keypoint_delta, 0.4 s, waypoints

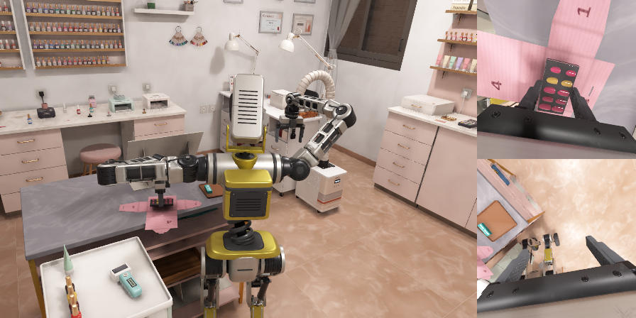R 285 581 1579, 0 100 0, 99 0 11, 110. L -327 859 1395, 0 100 0, -18 0 98, 55. Base. Camera 898, 2 41 91, 100 -6 0

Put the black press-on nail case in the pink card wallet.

R500500500 L504520501502501494500501506 B500500500
